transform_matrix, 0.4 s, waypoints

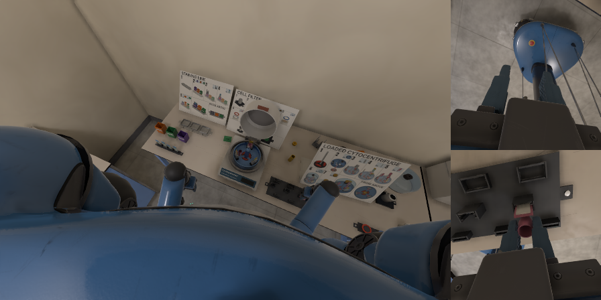R 341 -395 72, 1 1 -100, -19 -98 -1, 20. L 236 223 221, 0 0 -100, 6 -100 0, 44. Base. Camera 93 13 954, 46 10 -88, 20 -98 0
right matrix: 0.981 -0.194 0.008 0.341 -0.195 -0.981 0.007 -0.395 0.006 -0.008 -1.000 0.072; gripper: 0.020
left matrix: 0.998 0.060 -0.004 0.236 0.060 -0.998 -0.001 0.223 -0.004 0.000 -1.000 0.221; gripper: 0.044
base: 0.000 0.000 0.000

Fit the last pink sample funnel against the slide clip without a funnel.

right matrix: 0.981 -0.196 0.011 0.345 -0.196 -0.981 0.004 -0.387 0.010 -0.007 -1.000 0.118; gripper: 0.014
